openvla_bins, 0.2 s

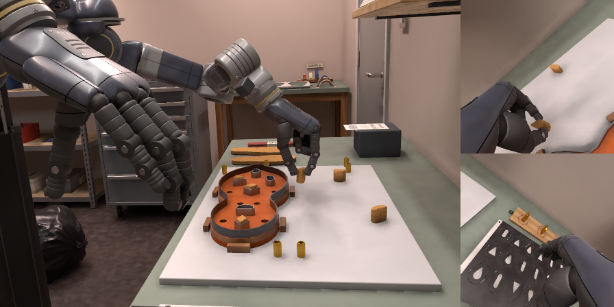R -99 29 384, 5 97 25, 98 0 -20, 96, tips 15 -12 123, 21 106 124, 4 106 125, -13 107 122, -28 104 102. L 135 29 856, 6 97 24, -98 1 21, 2, tips 15 -35 124, 16 -60 125, 7 -44 65, -10 -40 58, -21 -40 52. Base. Camera 331, -6 -97 -24

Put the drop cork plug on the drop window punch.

128 128 128 128 128 128 255 128 128 128 128 128 128 128 128 128 128 128 128 128 128 128 107 120 164 127 100 120 0 128 128 128 128 128 128 128 128 128 128 128 127 128 128 128 128 128 128
